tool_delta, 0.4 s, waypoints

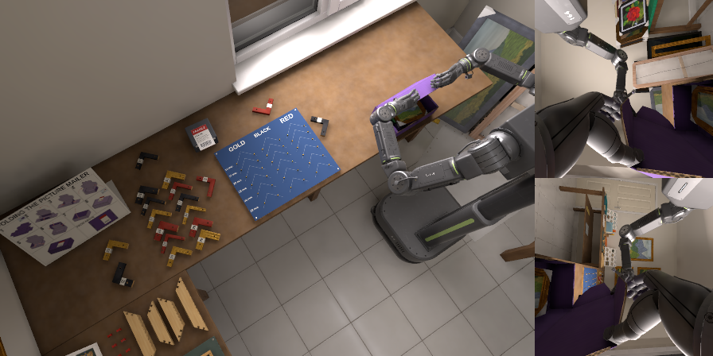R 729 1449 944, -85 52 9, -33 -39 -86, 60, tips 13 3 105, 18 75 105, 3 76 105, -11 76 103, -23 78 91. L 596 1449 860, 28 52 81, -92 39 7, 60, tips 13 -3 104, 17 -76 105, 3 -76 105, -10 -76 102, -23 -76 91. Base. Camera 2444, -1 95 32, 100 1 0

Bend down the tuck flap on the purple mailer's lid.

R504494498504508513505t495498500i501502500m500503500r500503500l500502499 L504504500497508487506t495503500i503498501m500497500r500497500l500496498 B500501500
